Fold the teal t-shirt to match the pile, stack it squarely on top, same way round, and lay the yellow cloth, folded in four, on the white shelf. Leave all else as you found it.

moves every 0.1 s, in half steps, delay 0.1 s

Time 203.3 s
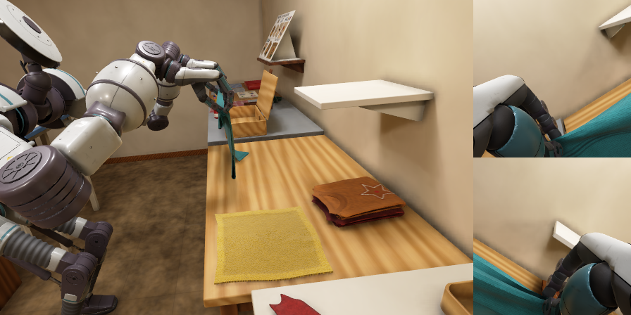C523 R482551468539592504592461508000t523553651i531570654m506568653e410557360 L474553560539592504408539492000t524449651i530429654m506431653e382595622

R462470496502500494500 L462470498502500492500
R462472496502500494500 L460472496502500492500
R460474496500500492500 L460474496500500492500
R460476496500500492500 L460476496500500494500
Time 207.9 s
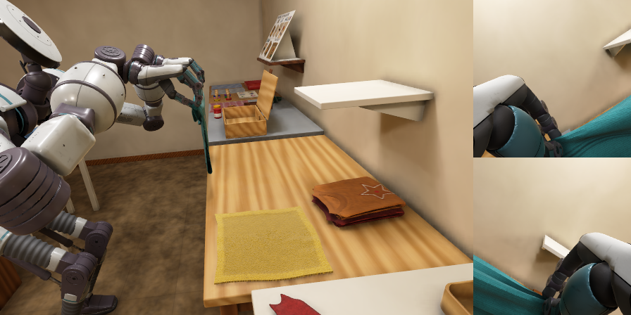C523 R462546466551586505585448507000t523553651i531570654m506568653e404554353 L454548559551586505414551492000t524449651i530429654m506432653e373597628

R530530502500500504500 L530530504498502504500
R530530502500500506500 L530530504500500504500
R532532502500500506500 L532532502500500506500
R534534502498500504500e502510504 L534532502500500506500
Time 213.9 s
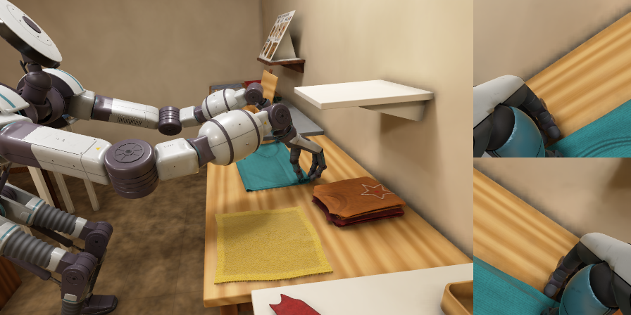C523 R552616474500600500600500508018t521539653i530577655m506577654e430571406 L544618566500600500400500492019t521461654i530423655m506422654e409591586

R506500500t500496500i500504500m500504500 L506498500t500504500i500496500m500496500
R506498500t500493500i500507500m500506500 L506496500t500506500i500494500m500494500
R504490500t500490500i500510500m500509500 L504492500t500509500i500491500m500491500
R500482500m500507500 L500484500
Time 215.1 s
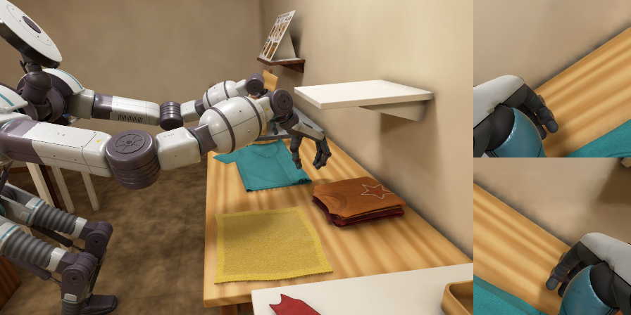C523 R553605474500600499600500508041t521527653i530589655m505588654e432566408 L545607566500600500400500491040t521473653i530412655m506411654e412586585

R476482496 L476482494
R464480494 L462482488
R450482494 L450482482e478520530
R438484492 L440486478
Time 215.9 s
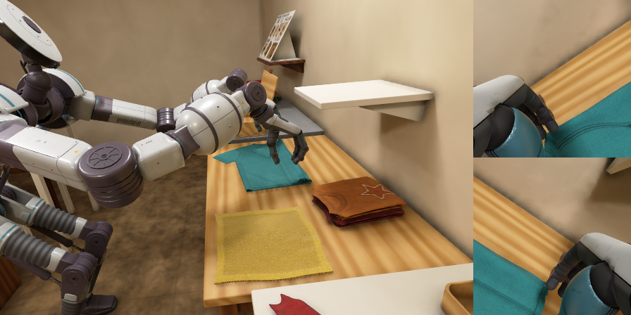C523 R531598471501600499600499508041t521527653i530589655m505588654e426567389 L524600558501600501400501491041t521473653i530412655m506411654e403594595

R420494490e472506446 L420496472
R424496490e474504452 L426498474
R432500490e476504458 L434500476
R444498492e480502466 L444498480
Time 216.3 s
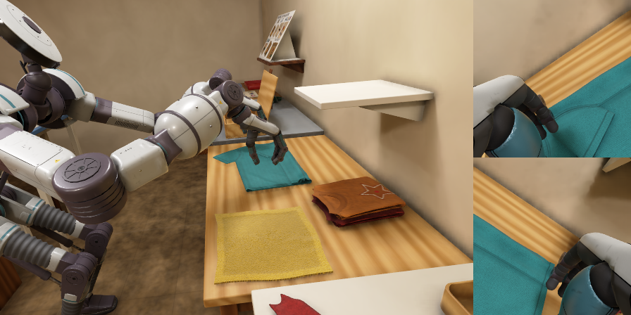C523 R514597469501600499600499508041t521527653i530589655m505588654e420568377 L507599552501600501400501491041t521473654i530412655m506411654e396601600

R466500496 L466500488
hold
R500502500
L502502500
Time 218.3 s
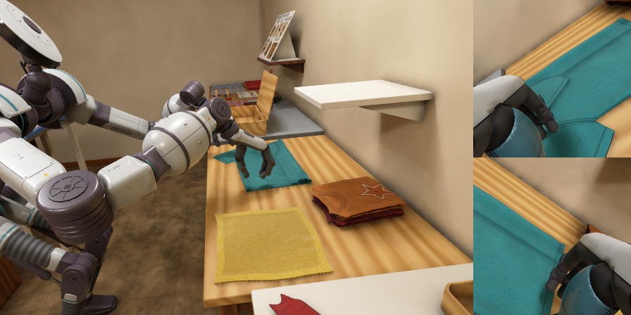C523 R506608467500600500600500509035t521531653i530586655m506586654e414574370 L478608541500600500400500491041t521473654i530412655m506411654e382614607

R496518500 L486522494
R496514498e496500494 L488524494
R496514498 L490522496
R498512498 L494518496
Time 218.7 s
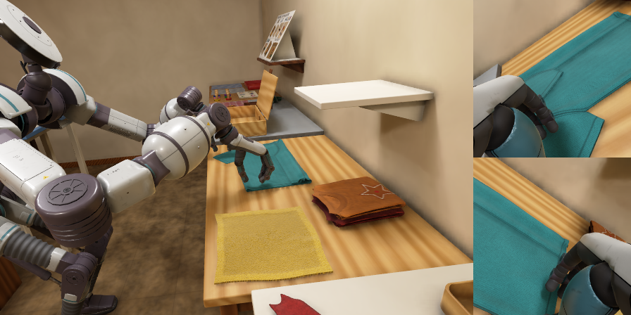C523 R505612467500600500600500509035t521531653i530586655m506586654e413576370 L474614540500600500400500491041t521473654i530412655m506411654e378617607

R498510498 L496516496
R500506498 L498510498
hold
R500500500
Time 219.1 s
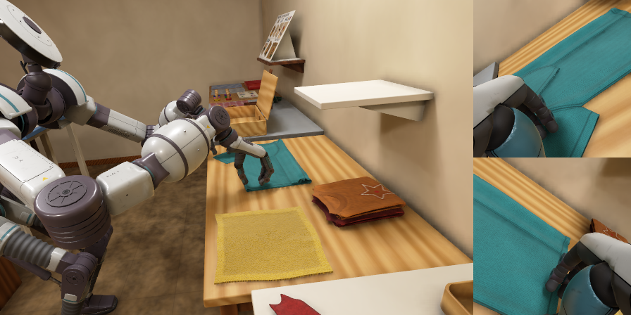C523 R504614467500600500600500509035t521531653i530586655m506586654e412576369 L473617539500600500400500491041t521473654i530412655m506411654e376619607

hold
L500502500
R500508500 L500508500
R500516500 L500514500
R500520500 L500518500
R500518500 L500518500
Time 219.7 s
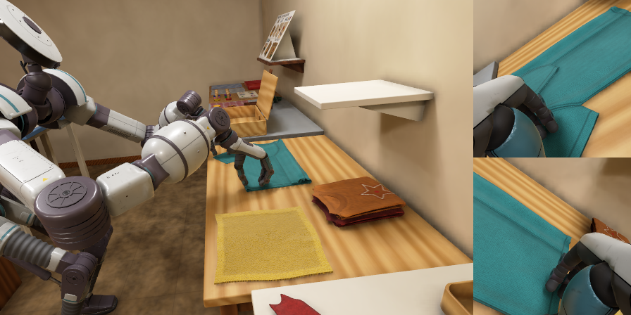C523 R504616467500600500600500509035t521531653i530586655m506586654e412577369 L473618539500600500400500491041t521473654i530412655m506411654e376620607

R500514500 L500514500
R500508500 L500510500
R500508500
R500510500 Lt501500500
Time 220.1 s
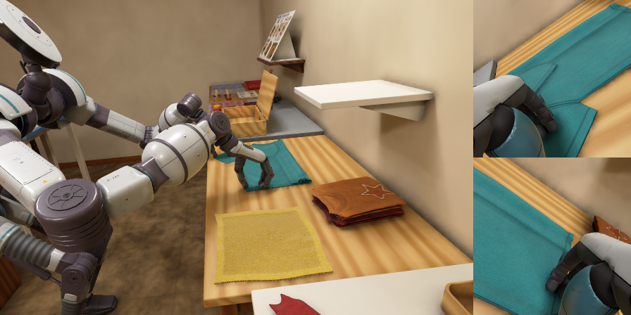C523 R504618467500600500600500509035t521531653i530586655m506586654e412579369 L473620539500600500400500491041t521473653i530412655m506411654e375620607

Li500499500
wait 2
L500508500
hold
R500510500
Lt501501500
Rt500499500
hold
Rm500500501
Lt501501500
hold
Rt500502500i500498500m500498500 Lt501499500i500501500m500502500
R502510500t500504499 L502510500t500497500i500502500m500501500
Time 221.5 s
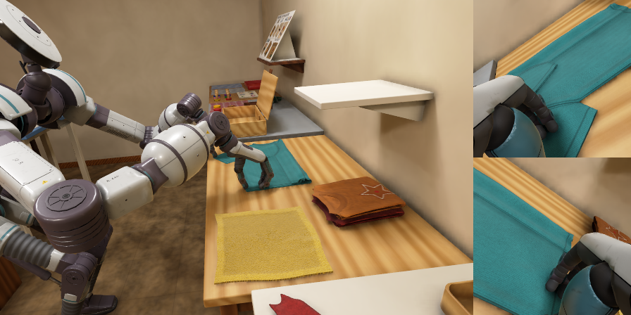C523 R504618467501600500600499509035t521530653i530586655m506585655e411579369 L473620539500600500400500491041t521473653i530411655m506411654e374621607

Rt501508499i500495499m500497499 L504510500t501491499i500506499m500503499
R504510500t501514497i500491498m500495499 L506508500t502482496i500511497m500505498
R504510500t502518495i500487497m500493498 L506510500t502476494i500515496m500508498
R504508502t501518495i500487497m500493498 L506508500t502481495i500512497m500507499
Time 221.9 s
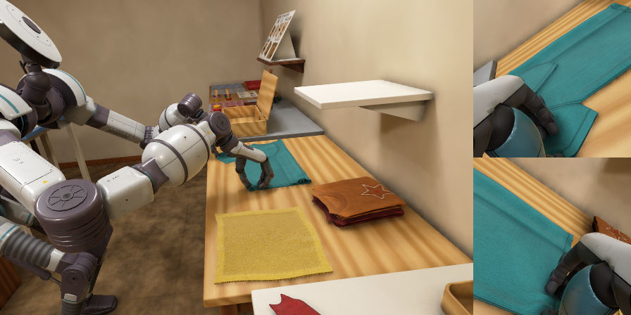C523 R505619467501600500600499509019t522541651i530579653m506581654e412579369 L474620540500600500400500491023t522461651i530419653m506416653e375620607

R502508502t501513496i500490497m500494498 L504506500t501488497i500508499m500506500
R502506500 L504506500t500494499i500506500m500505500
R504506500i500495499m500497500 L504506500t500495499i500506499m500505500
R504508500t500505499 L504508500m500504500
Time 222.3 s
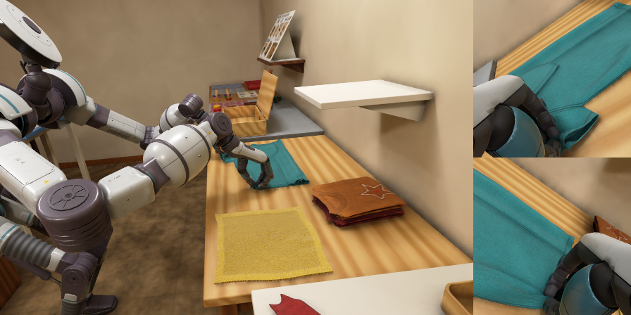C523 R506619467500600500600500509001t523552648i530572652m506575651e412579370 L475621540500600500400500491002t523448648i530428652m506423652e375621607

R504508500t500507498i500493498m500497500 L506508500t500495499i500506499m500503500
R506510500t500508498i499493498m500497500 L506508500m500502500
Rt501509497i499492498m500496500 L506510500t500493498i499507498m500503500
R506510502t501511497i499491498 L506510500t500492498i499507498m500503500
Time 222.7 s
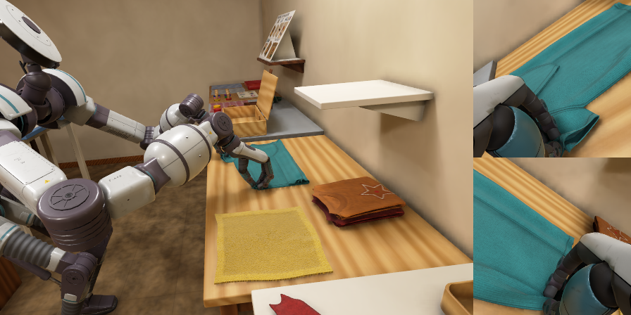C523 R506619467500600500600500509000t523551649i530571652m506572652e412579370 L476621540500600500400500491000t523449649i530430652m506427652e375620606

R506510500t501512496i500490497m500497499 L506510500t501490497i499508498m500503500
R506510500t501513496i500490497m500496499 L508510502t501488496i500509497m500503499
R506512500t501514495i500489496 L508510502t501487495i500511496m500503499
R508510502 Lt501486495m500503499
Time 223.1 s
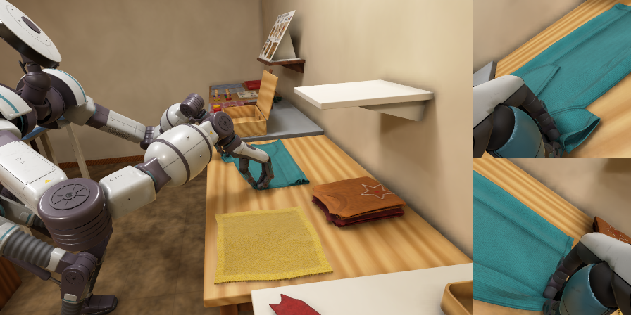C523 R507619467500600500600500509000t522551650i530570653m506570652e412579371 L477621540500600500400500491000t523449650i529430653m506431651e376620606

Rt502515495i500488496m501496499 L506510500
L506510500
Li500512496
Rt502516494i499488496m500496499 Lt501486495
Lm500501500
Ri499487495
Rt502517493m500495498 L504510500i499513495m500502500
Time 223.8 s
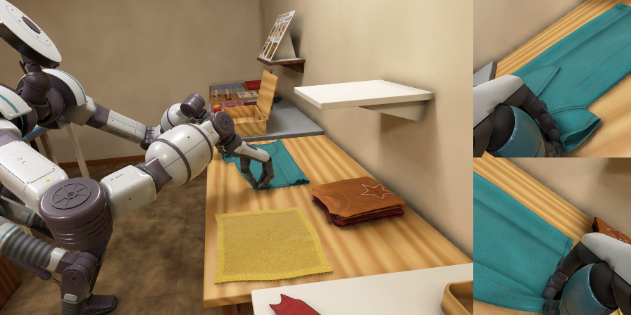C523 R508619467500600500600500509000t522551651i530569653m506568653e413579371 L477621540500600500400500491000t523448650i530429653m506434651e376620606

Lt501485494
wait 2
R502506500 L504502502
R502502500 L504492502
R504498500 L504484500
R502492500 L504476500i500514495
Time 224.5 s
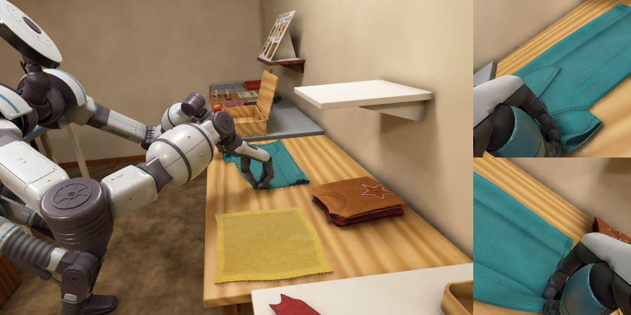C523 R508618467500600500600500509000t522551651i530569653m506568653e413579371 L478619540500600500400500491000t522448650i529429653m506434651e377620606

R500488502 L506474500
R500486502t502518493 L508474502
R500486500 L508474502
R500488500i500486495 L510472502t502485494m500502500
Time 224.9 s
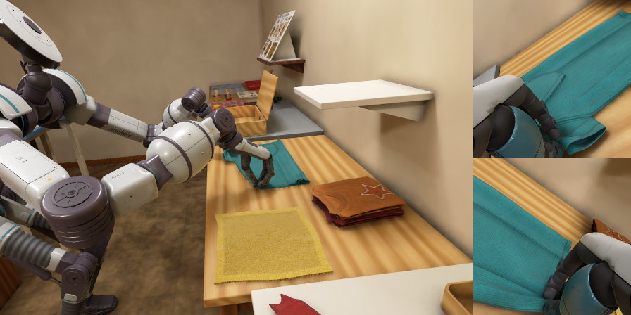C523 R508616467500600500600500509000t522551651i530570653m506568653e413578371 L479615540500600500400500491000t522448650i530429654m506434651e380617605

R500488500 L512474500
R502488500 L514474500502500502500
R502488500500500502500 L516476500t502484494i499514495
R502490500 L518478502500500502500
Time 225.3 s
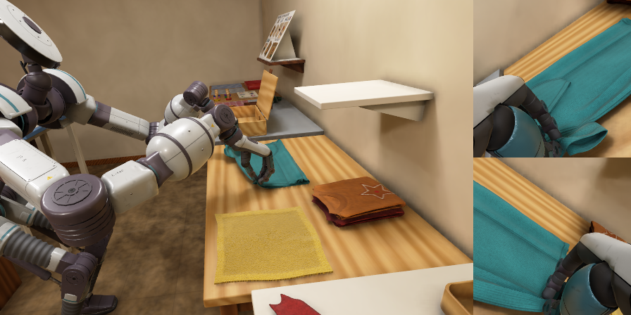C523 R508613467500600500600500509000t522551651i531569654m506568653e414577371 L482608540499600500400499491000t522448650i530429654m506434652e384614604

R502490502500500504500 L522478504500500502500i499515495
R504490502500500504500 L528476504500500504500m501502499
R506488500500500504500 L534476504t502483494
R506490500500500504500 L538478504500500502500i500515494m500503499
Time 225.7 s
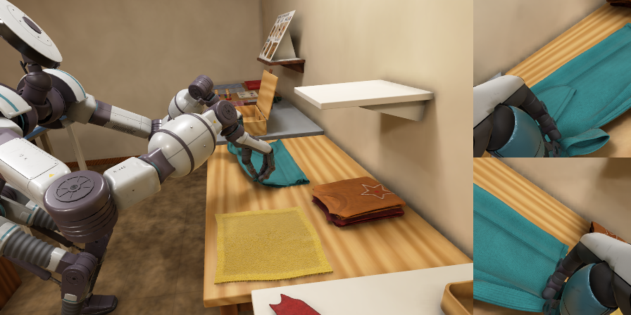C523 R509611467497600500600503509000t522551651i531569654m506568653e415576373 L487603541496600500400496491000t522448651i529430654m506434652e389610601

R506490502500500504500 L540482504500500504500
R506492502500500504500 L540484506500500504500i500516494
R508494500500500504500 L540488506500500502500t502482493i499517494
R508498500500500504500 L538494504498500502500
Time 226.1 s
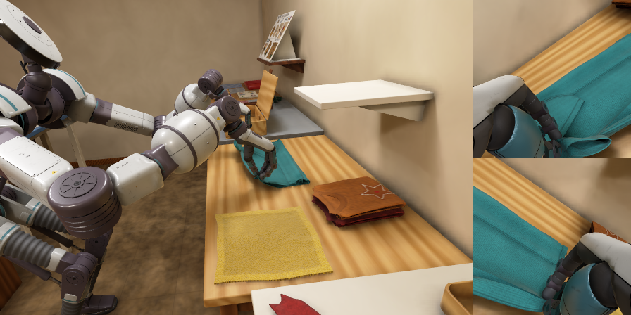C523 R510609468494600500599506509000t522551651i531569654m506568653e416575374 L496599542493600500401493491000t523448651i530429654m506435652e395605598

R508498502500500504500 L538498504498500504500m501504499e520476488
R510500500498500506500 L538504504500500506500
R510502500498500506500 L538508504500500506500t502481492i500517493
R510504502500500506500 L538516504500500504500m500504498
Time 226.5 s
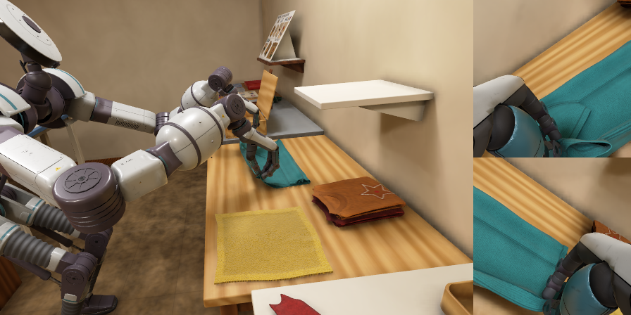C523 R512608468490599499599510509000t522551651i531569654m506568653e418573377 L504599543489599499401489491000t522448652i529430655m506435653e400600595

R512502502500500506500 L538516506500498504500
R512502502500500506500 L536516504500500504500
R512504502500500506500 L534518504500500504500
R512506502500500506500 L532520504500500504500
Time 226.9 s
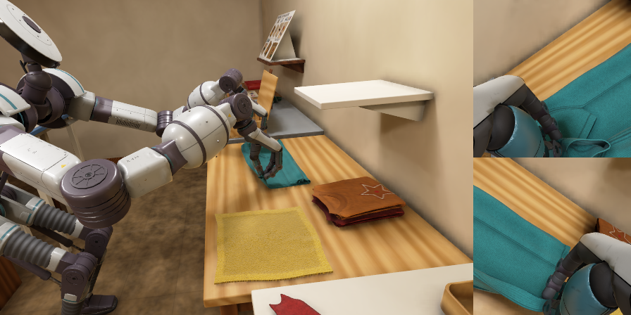C523 R514609468485599499599515509000t522551651i531569654m506568653e420573380 L512603544485599499402485491000t523448652i531430655m506435653e404597590

R510504502498500504500 L530520502500500504500
R508504500498500504500 L528520502500500504500
R508504500500500504500 L524518504500500504500
R508506502500500504500e506492508 L522518504500500504500
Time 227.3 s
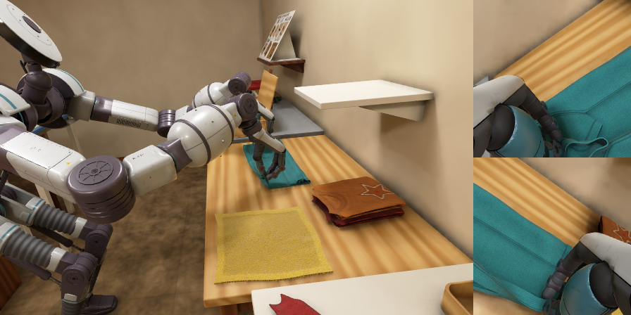C523 R516610468482598498598518509000t522551651i531569654m506568653e422572383 L518607545481598499402481491000t523448652i531430655m506435653e407595586

R508506502500500504500 L520520502
R508506502500500504500 L518520502500500502500
R506508500500500504500 L516520504500500502500
R506508500 L516520502498500502500
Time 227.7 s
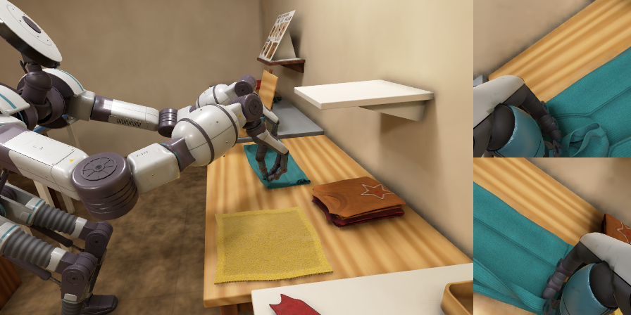C523 R518611469478598499597522509000t522551651i531569654m506568653e423571385 L522611545478598499403478491000t523448652i531430655m506435653e409593583

R506508500500500502500 L514520502498500502500
R504508502500500504500 L512516500500500502500
R504508502 L510516502500500502500
R504506500498500502500 L508514502500500502500
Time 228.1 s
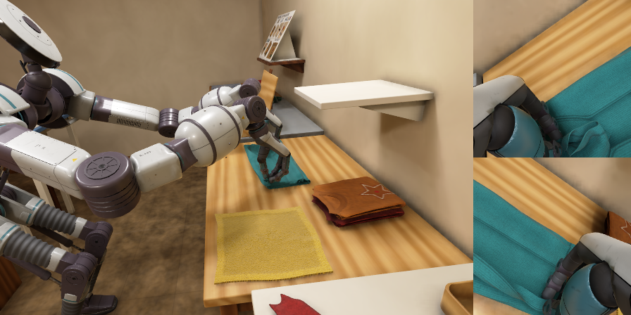C523 R519613469476597499597524509000t522551651i531569654m506568653e424572387 L525615545476597498403476491000t523448652i531430655m506435653e411593581

R502504500 L506508502
R500500502500500500500
R500500500
hold
